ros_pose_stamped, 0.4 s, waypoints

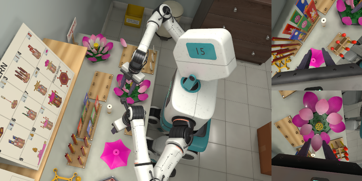R 376 9 110, 11 23 -97, -91 41 0, 50. L 346 260 147, 24 0 -97, -63 -76 -16, 46. Base. Camera 286 651 1265, 3 -49 -87, -96 -27 12
right_pose: {position: {x: 0.3763, y: 0.0091, z: 0.1100}, orientation: {x: -0.537, y: 0.834, z: 0.068, w: 0.109}}
right_gripper: {position: 0.0503}
left_pose: {position: {x: 0.3462, y: 0.2601, z: 0.1474}, orientation: {x: -0.932, y: 0.341, z: -0.115, w: 0.042}}
left_gripper: {position: 0.0462}
base: {forward: 0.0000, left: 0.0000, turn_left: 0.000}

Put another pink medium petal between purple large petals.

right_pose: {position: {x: 0.3763, y: 0.0084, z: 0.0820}, orientation: {x: -0.535, y: 0.835, z: 0.069, w: 0.111}}
right_gripper: {position: 0.0405}
left_pose: {position: {x: 0.3462, y: 0.2601, z: 0.1477}, orientation: {x: -0.932, y: 0.341, z: -0.116, w: 0.042}}
base: {forward: -0.0001, left: 0.0000, turn_left: 0.000}
